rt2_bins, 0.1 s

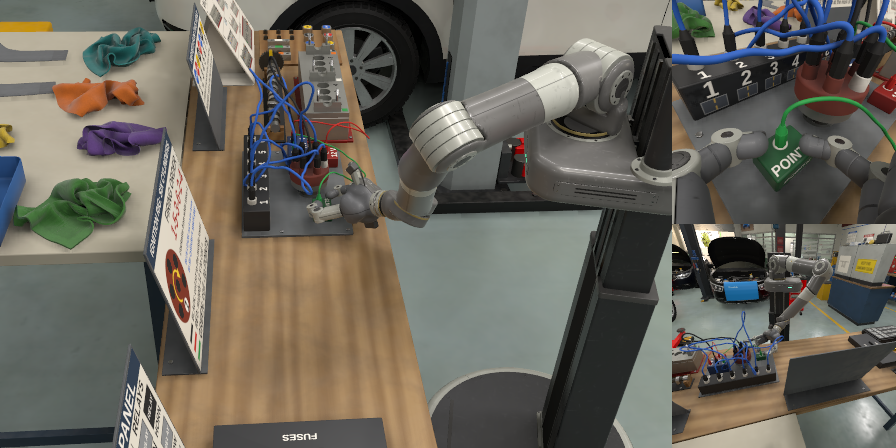R 601 -81 51, 80 -46 -38, -48 -88 4, 29, tips 0 -27 158, 30 124 158, 0 25 160, -30 122 160. Base. Camera 338 1501 1171, 11 -79 -60, -99 -17 3

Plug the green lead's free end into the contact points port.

0 123 131 132 128 128 128 207 128 128 128 128 128 128 128 128 128 128 128 128 128 128 128
